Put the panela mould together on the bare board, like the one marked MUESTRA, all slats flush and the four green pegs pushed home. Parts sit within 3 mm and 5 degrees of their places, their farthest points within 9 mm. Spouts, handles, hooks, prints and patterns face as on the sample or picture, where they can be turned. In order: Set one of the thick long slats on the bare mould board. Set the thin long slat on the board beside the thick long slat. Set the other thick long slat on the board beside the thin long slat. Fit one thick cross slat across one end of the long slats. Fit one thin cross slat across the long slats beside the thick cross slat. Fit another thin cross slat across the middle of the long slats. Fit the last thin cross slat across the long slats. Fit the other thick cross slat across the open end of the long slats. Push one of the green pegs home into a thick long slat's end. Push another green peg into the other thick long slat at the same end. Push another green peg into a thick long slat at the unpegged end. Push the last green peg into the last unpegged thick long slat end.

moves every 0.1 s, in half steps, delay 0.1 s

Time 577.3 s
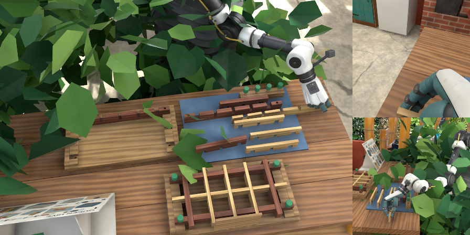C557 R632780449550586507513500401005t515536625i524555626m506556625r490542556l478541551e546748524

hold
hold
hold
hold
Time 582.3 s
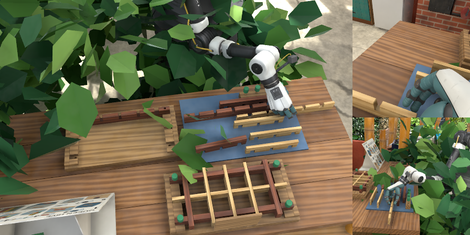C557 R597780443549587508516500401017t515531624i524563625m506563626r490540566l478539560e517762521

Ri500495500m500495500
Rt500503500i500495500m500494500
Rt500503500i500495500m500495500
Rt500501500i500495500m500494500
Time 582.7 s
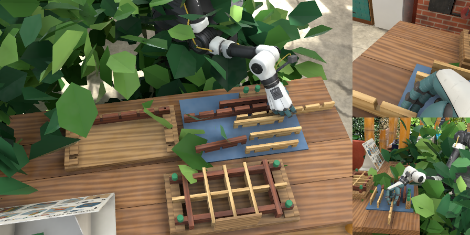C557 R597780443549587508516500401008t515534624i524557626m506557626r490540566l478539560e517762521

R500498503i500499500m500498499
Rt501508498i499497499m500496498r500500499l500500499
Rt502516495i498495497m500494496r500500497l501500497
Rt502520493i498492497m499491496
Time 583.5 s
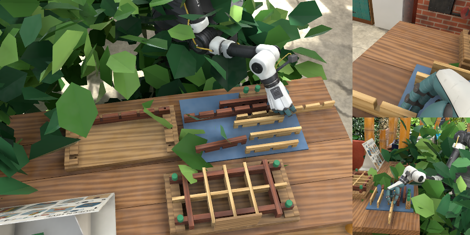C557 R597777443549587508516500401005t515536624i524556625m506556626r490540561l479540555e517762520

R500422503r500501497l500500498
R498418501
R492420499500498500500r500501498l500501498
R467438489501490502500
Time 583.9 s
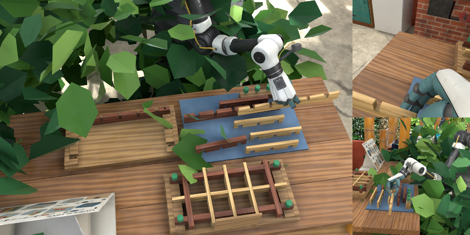C557 R596762443549587508516500401005t515536624i524555625m506556626r490541558l479540553e521759516

R437456478503480503500
R409478467505472506500r500501499l500501499
R397488464506466508500
R394492464505464509500
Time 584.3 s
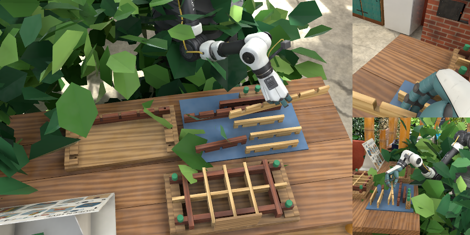C557 R581757437544588518532504405005t515536624i524555625m506556626r490542557l478541552e499754499

R395494465505466509500r499501499
R398494466506466508500
R397494464506466508500
R404492466505468506500
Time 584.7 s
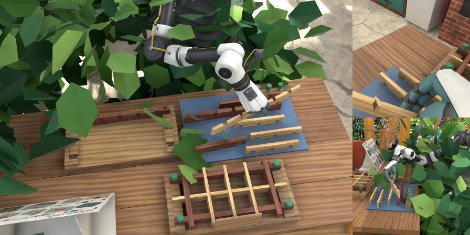C557 R559757431532590531553510416005t515536624i524555625m506556626r490542556l478541551e468733484

R416492472505474503500
R437494478504480502500
R455494483503486503500
R475494492501492502500
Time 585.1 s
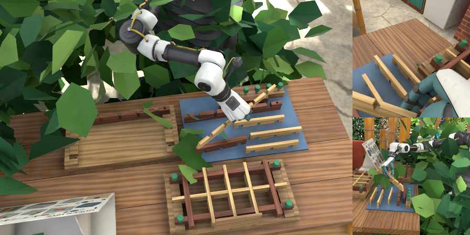C557 R546756426525589537565513425005t515536624i524555625m506556626r489542556l478541551e455713479

hold
hold
hold
B500500498
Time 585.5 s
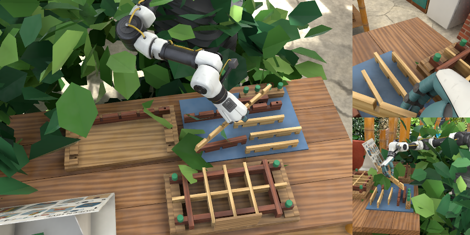C557 R544756425525589538566513426005t515536624i524555625m506556626r489542556l478541551e454710478

B500500491
B500500479
B500500465
B500501452
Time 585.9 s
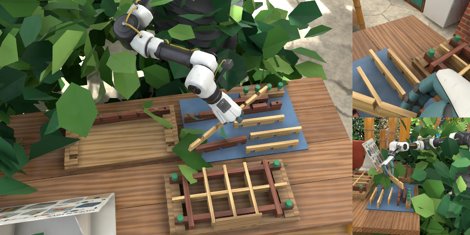C557 R535756424527589537562514422005t515536624i524555625m506556626r489542556l478541551e449710482

B500501441
B500501433
B500500427
B500501424
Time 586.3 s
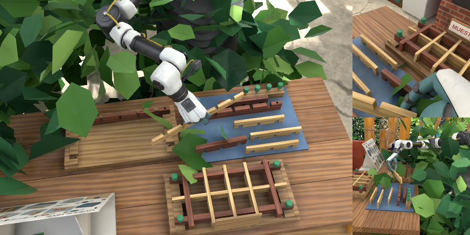C557 R505756424533589531546513412005t515536624i524555625m506556626r489542556l478541551e430710497

B500501422
B500501424
R503496503 B500500428
B500501435
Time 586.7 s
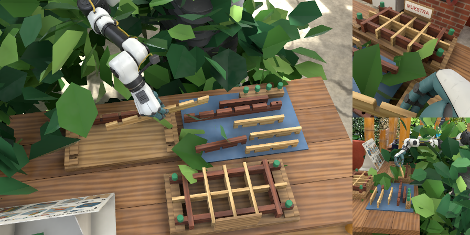C557 R469756431539589523525513404005t515536624i524555625m506556626r489542556l478541551e413710519

B500501445
B500501457
B500500469
B500500482
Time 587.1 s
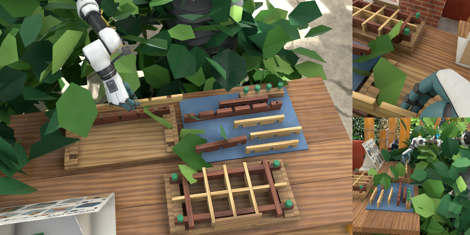C557 R449756440542589517512513402005t515536624i524555625m506556626r489542556l478541551e405711534

hold
hold
hold
hold
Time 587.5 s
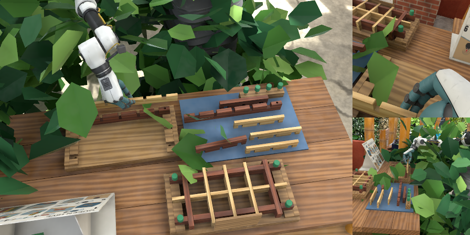C557 R448756440542589517511514402005t515536624i524555625m506556626r489542556l478541551e405711535

hold
R494496487
R487496469498500501500
R482496450498500501500
R478498443497500503500
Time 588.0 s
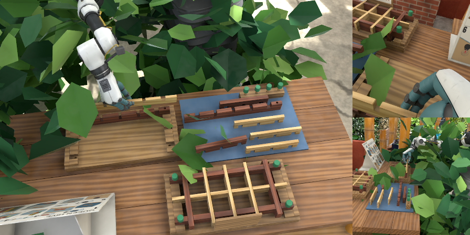C557 R446756436542589516511513401005t515536624i524555625m506556626r489542556l478541551e411720531

R477498438497500503500
R479502441
R485520458
R491540474498500504500
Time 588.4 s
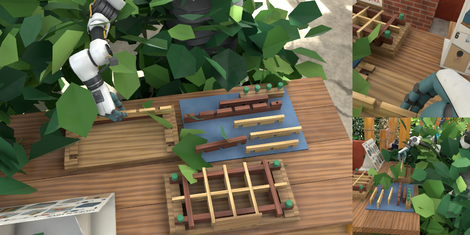C557 R441757424541590516511512401005t515536624i524555625m506556626r489542556l478541551e424727519

R495548491
R499542498498502501500
R500530503
R501518502i497491496m500491496r500501499
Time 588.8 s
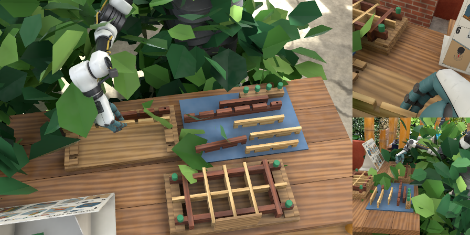C557 R440766421540590515511512401005t515536624i524555625m506556626r489542556l478541551e428731518

R501508502
R503506500
R503504500498502501500
R502502499498504501500
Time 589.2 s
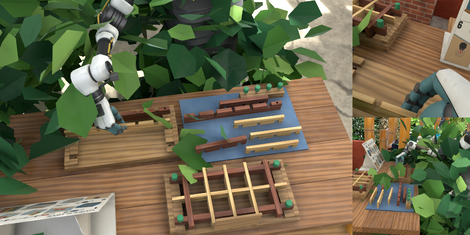C557 R440769421540590515510512401005t515536624i523555625m507556626r490543556l478541551e429732517

R502500499500506500500
R502498499500506500500
R503498497500506500500
R502498499498504501500
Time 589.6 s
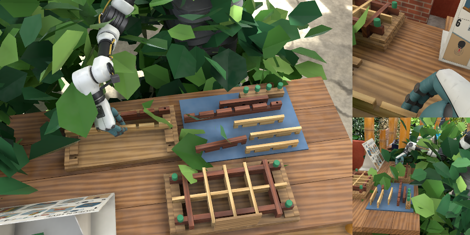C557 R440770420541590513507511401005t515536624i523555625m507556626r490543556l478541551e430732517

R501498502493502501500
R502498506487498500500
R503500510483496499500
R505500512483496499500
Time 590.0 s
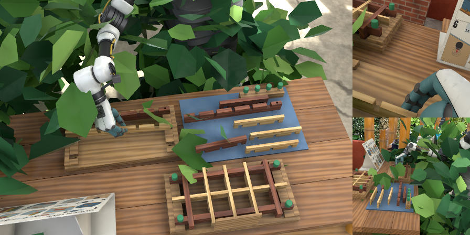C557 R440771420541591508506506400005t515536624i523555625m507556626r490543556l478541551e427733521

R511502509
R517502504499496498500
R513504500507496496500
R506508498513498494500
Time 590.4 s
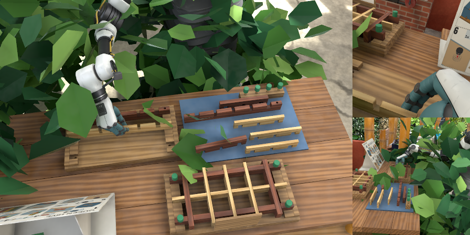C557 R442772421542591504509501400005t515536624i523555625m507556626r490543556l478541551e426734522

R503508497512498495500
R503508497i499492497m498490495
R503510497502496499500
R503510497
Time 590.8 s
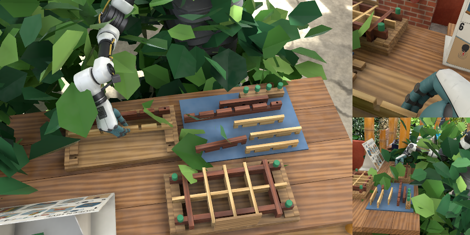C557 R442772420544589510510506401005t515536624i523555625m507555625r490543556l478541551e430733518

R503510497500496500500
R504512499499496498500
R502512506492498496500m500492496
R500512513486502496500
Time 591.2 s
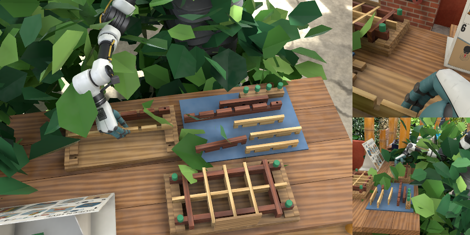C557 R442772419545589510513504401005t516536624i524557625m506555625r490543556l478541551e430733518

R499514514489502496500
R499516511
R500518506500500497500
R498520504t498516494i498490496
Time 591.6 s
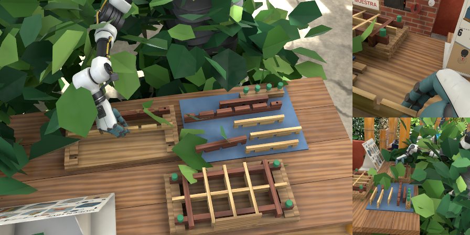C557 R442772420547588503512497401005t517537624i524557625m507555625r490543556l478541551e426733522

R500518503
hold
hold
R501498504501504502500
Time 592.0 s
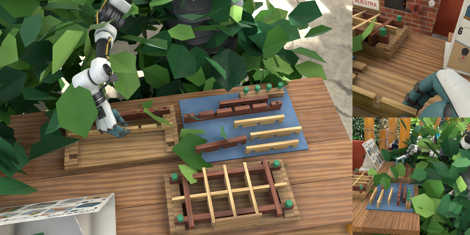C557 R442773420548588503512497401005t518537624i524557625m507555625r490543556l478541551e426733522

R503484503503508500500t496517494m499491496
R497474505511504507500
R492468506517500511500
R492470509517496514500
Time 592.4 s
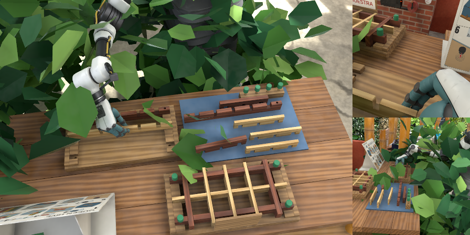C557 R441771420546589506509502400005t515536624i523555625m507556626r490543556l478541551e426732521

R495478510515496511500i499493498
R498486507509498508500
R498492504
hold
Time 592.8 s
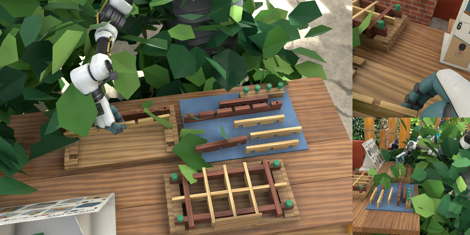C557 R440768422540591515510511401005t515536624i524555625m507556626r490543556l478541551e428731518

hold
hold
R504496505495508504500
R504498505494514508500
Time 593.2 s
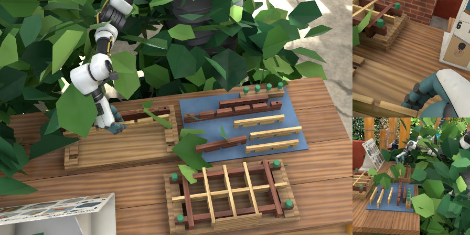C557 R439768422540591515510511401005t515536624i524555625m507556626r490543556l478541551e427731519

R502502506495512507500
R503504503
R501508502
R503510500
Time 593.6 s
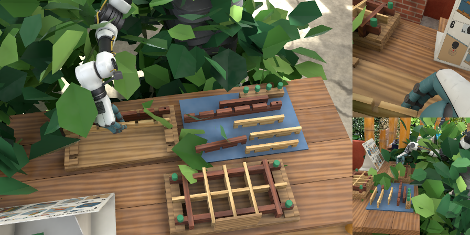C557 R440769422537592509503509400005t515536624i524555625m507556626r490543556l478541551e427733521

R502504499498502501500
R502500499498504501500
R502498499500506500500
R503500497500506500500
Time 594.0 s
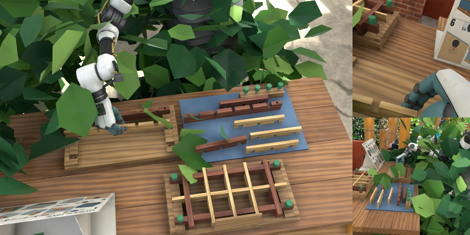C557 R440771421537592509501509400005t515536624i524555625m507556626r490543556l478541551e427734521

R503500497500506500500
R503500497498506501500
R501500502493502501500
R502500506487498500500
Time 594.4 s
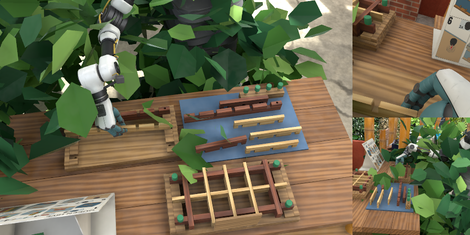C557 R440772420537592507497508400005t515536624i524555625m507556626r490543556l478541551e428735522

R502498509482496500500t500518493m499489494
R506500510483496499500
R512500508490496498500
R517502504500496497500
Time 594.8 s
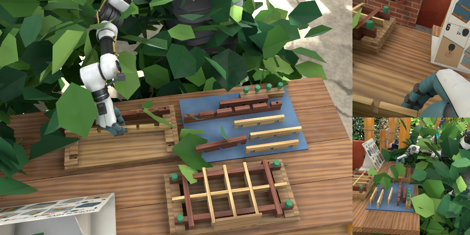C557 R440773421538593498500498400005t515536624i524555625m507556626r490543556l478541551e424735527

R513504500507498496500
R506508498512498495500
R505504496509498495500
R506502498505496496500
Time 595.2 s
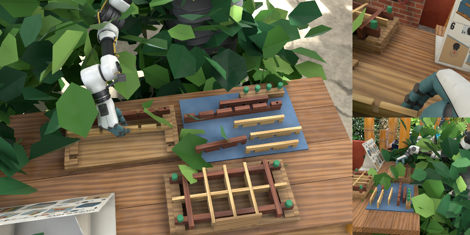C557 R442774420540591503502503400005t514536624i524555625m507556626r490543556l478541551e427736524

R504498499
R504498499499496498500
R506498498499496498500
R504498499499496498500
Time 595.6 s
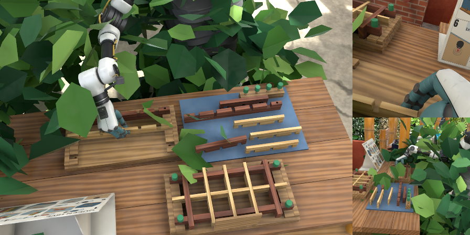C557 R442775419541591504504503400005t514536624i524555625m507556626r490543556l478541551e428735522

R503498503492498496500
R501500510483502496500
R499502511486502496500t502518494i499494498
R499504508
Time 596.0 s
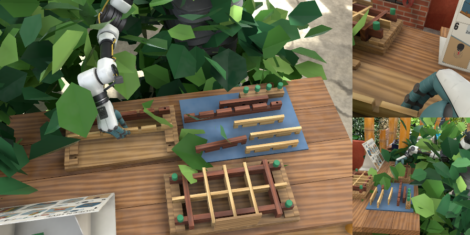C557 R442775420543590499504496400005t514536624i524555625m507556625r490543556l478541551e425735526

R500502503500500497500
R500504503
hold
hold
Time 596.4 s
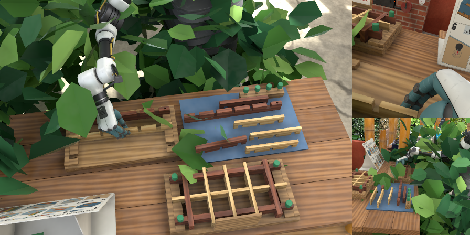C557 R442776420545589498504496400005t515536624i524555625m507556626r490543556l478541551e425735526

Rt501514495i499495498m499492496
Rt500505499i500498500m499497499
Rt500499500i500501500m500501500
Rt500497500i500503500m500503500
Rt500495500i500505500m500505500
Rt500492499i500510499m500509499r500498504l500499502
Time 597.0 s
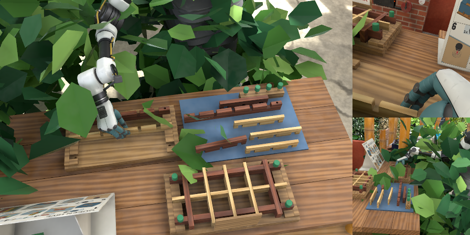C557 R441777420545589498504496400010t515533624i524557626m507558626r490543556l478541551e425735526

Rt500495500i499507500m500507500r500499504l501498505
Rt500498500m500503500r500498507l500499504
R503494503r500500504
R503478503l500500502
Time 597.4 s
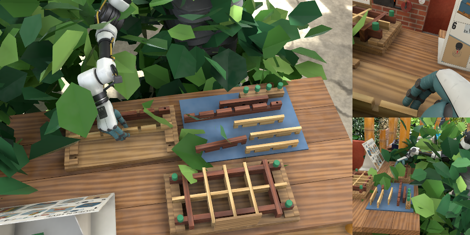C557 R441777420545589498504496400023t515528624i524565626m507565626r490541561l478540555e425735526

R501458502r500500502
R501438502499500498500r500500502
R510432505r500500502l501500502
R534440513500500494500r500500502
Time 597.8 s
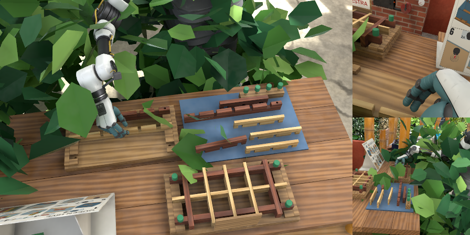C557 R442769420545589498504495400022t515528624i523565626m507565626r490541564l478540557e421732527

R565460521502498490500
R591480528504496486500r500499501l500500501
R607490530503494485500r500499501
R614496532503494482500l500499501
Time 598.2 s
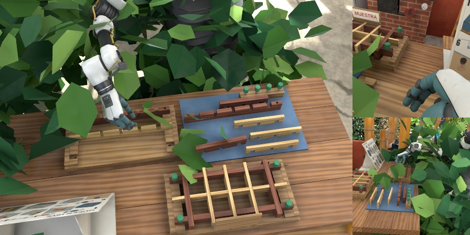C557 R455762424551586500505497400022t515528624i523565626m507565626r490541566l478540559e422734529

R615496534503496482500
R614498532504496483500
R614498532504496483500
R614496532503494482500
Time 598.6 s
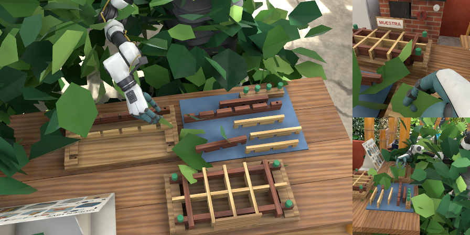C557 R478762430561579503508498400022t515528624i523565626m507565626r490540566l478539560e431744530

R614496532503494482500
R615496534503494482500
R614498532501496483500
R610498531503496485500
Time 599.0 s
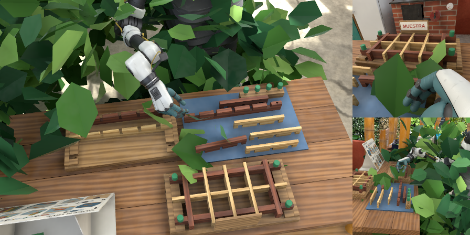C557 R501762437570571507511499401022t515528624i523565626m507565626r490540566l478539560e447755532

R607496530503496485500
R593496526502496487500
R577498524502496487500
R557498518502498490500
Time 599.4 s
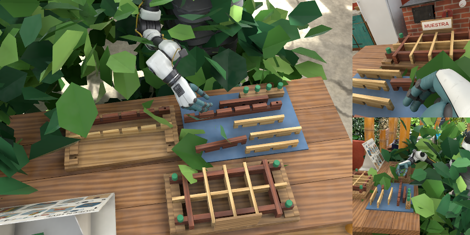C557 R521761442576564510514500401022t515528624i523565626m507565626r490540566l478539560e465762535

R537498513
R519496507500500497500
hold
hold
